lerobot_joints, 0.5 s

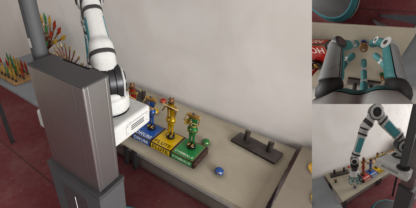R joints -56 40 122 0 18 18, 293 349 68, 0 0 -100, 79 61 0, 50, tips 0 -33 146, 32 -10 146, 20 27 147, -20 26 147, -31 -10 146. Torso joints 743. Base. Camera -527 -656 905, 68 51 -53, 60 -80 0
{"j1.pos": -56.1, "j2.pos": 40.3, "j3.pos": 122.1, "j4.pos": 0.4, "j5.pos": 17.6, "j6.pos": 18.2, "grip.pos": 32, "thumb_x.pos": 0.0, "thumb_y.pos": -32.8, "thumb_z.pos": 146.4, "index_x.pos": 31.6, "index_y.pos": -10.1, "index_z.pos": 146.5, "middle_x.pos": 19.6, "middle_y.pos": 26.9, "middle_z.pos": 146.8, "ring_x.pos": -19.7, "ring_y.pos": 26.4, "ring_z.pos": 146.8, "little_x.pos": -31.4, "little_y.pos": -10.4, "little_z.pos": 146.4, "t1.pos": 743.4, "forward.pos": 0.0, "left.pos": 0.0, "turn_left.pos": 0.0}

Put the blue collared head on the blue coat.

{"j1.pos": -55.9, "j2.pos": 43.6, "j3.pos": 121.1, "j4.pos": 0.2, "j5.pos": 15.0, "j6.pos": 12.3, "grip.pos": 22, "thumb_x.pos": 0.0, "thumb_y.pos": -25.8, "thumb_z.pos": 146.4, "index_x.pos": 24.1, "index_y.pos": -8.3, "index_z.pos": 146.5, "middle_x.pos": 14.7, "middle_y.pos": 19.3, "middle_z.pos": 146.9, "ring_x.pos": -14.1, "ring_y.pos": 18.8, "ring_z.pos": 146.9, "little_x.pos": -24.8, "little_y.pos": -7.8, "little_z.pos": 146.4, "t1.pos": 743.4, "forward.pos": 0.1, "left.pos": 0.0, "turn_left.pos": 0.0}
